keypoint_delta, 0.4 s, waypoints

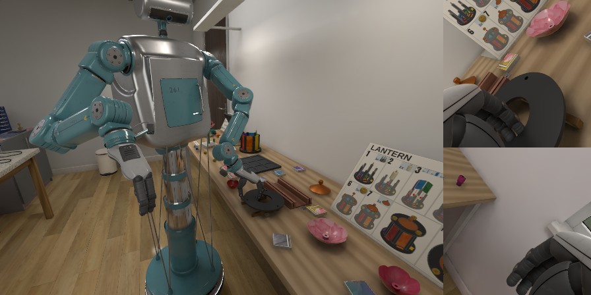R -183 258 399, 0 100 0, 60 0 -80, 30, tips 15 25 124, 21 69 125, 4 70 126. L 104 454 727, 0 100 0, -100 0 1, 42, tips 15 -19 124, 21 -75 125, 5 -77 125. Base. Camera 499, -1 31 95, 100 3 0

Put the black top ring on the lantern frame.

R500500501498499503503499495t500500500i500500500m500500500 L504436573517500502487499498t502473493i500518496m500510498 B500500500
